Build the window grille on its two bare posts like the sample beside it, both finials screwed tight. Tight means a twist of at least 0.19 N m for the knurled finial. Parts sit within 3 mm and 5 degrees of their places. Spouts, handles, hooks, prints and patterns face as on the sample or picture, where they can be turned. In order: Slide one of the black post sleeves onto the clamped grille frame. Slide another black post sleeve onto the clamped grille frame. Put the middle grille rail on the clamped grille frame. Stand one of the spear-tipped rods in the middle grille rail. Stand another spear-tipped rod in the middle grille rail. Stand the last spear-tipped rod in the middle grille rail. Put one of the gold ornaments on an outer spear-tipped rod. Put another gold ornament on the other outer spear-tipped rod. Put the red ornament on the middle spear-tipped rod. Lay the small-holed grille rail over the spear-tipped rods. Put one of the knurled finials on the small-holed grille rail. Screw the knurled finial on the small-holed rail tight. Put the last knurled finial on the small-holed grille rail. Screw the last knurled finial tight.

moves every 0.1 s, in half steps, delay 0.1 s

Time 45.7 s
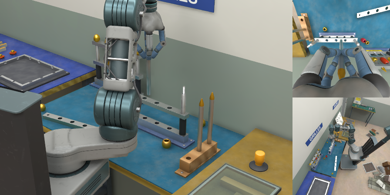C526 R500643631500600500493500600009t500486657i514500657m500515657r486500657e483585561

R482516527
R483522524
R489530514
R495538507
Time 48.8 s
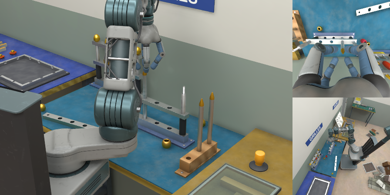C526 R498654634500600500492500600034t500473657i526500657m500527657r474500657e483586563

R557488427
R564500417
R564506414
R564506414
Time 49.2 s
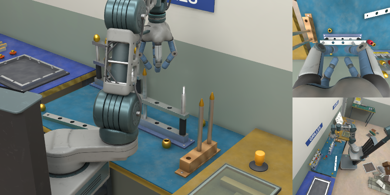C526 R509650620500600500492500600034t500473657i526500657m500527657r474500657e485584551

R564506414
R564504414
R564504414
R565506416e511502454
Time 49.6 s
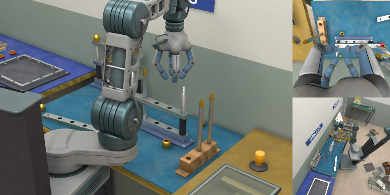C526 R523651601500600500492500600034t500473657i526500657m500527657r474500657e486583539

R564506417
R561506420500500500500
R552504434
R541504448
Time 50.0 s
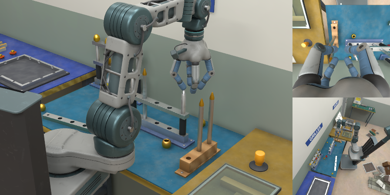C526 R536652583500600500492500600034t500473657i526500657m500527657r474500657e488583530

R523502470
hold
hold
hold
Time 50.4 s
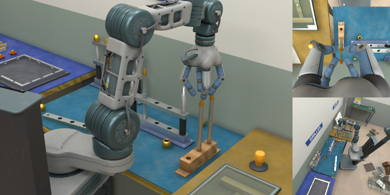C526 R542653576500600500492500600034t500473657i526500657m500527657r474500657e489583528

hold
hold
R501526502
R503554501
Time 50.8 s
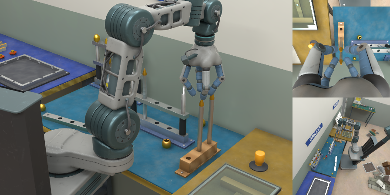C526 R542653576500600500492500600034t500473657i526500657m500527657r474500657e488583528

R503574501
R500580500
R499578498
R501568497t500504500i496500500m500495500r504500500
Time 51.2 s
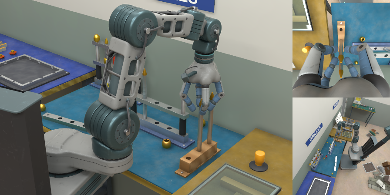C526 R542669577500600500492500600034t500473657i526500657m500527657r474500657e491584530

R500548500
R498530501t500504500m500495500r504500500
R500514500t500504500i496500500m500495500r504500500
R500504500t500504500i496500500m500495500r504500500
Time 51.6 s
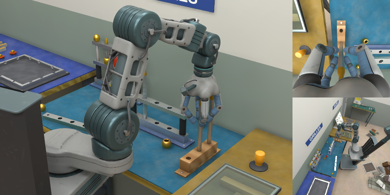C526 R542679576500600500492500600025t500478657i523500657m500522658r477500657e493586532

Rt500504500i496500500m500495500r504500500
Rt500505500i496500500m500495500r504500500
Rt500505500i496500500m500495500r504500500
Rt500505500i496500500m500495500r504500500
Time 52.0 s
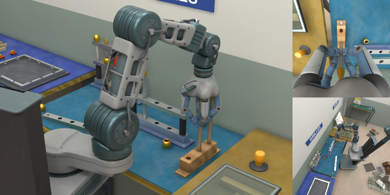C526 R542679576500600500492500600014t500483657i518500657m500516658r482500657e493586532

Rt500499500i496500500m500500499r504500500
Rt500501499i501500500m500497499r501500500
R500496500t500509496i490500495m500486493r511500495
R500470500t500517491i479500487m500475486r521500487
R500438500t500521488i472500482m500469480r528500481
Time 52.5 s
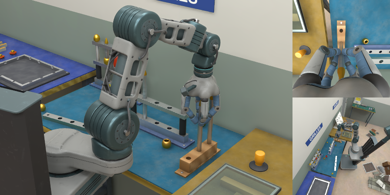C526 R542678576500600500492500600011t500485657i515500657m500515658r485500657e493586532

R497412499
R492402502
R474412506t500519489
R453430512
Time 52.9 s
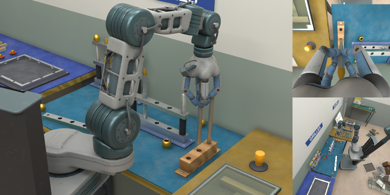C526 R541660577500600500492500600009t500486657i514500656m500514658r486500657e489583529

R432450525
R420468542
R425478564
R438480582
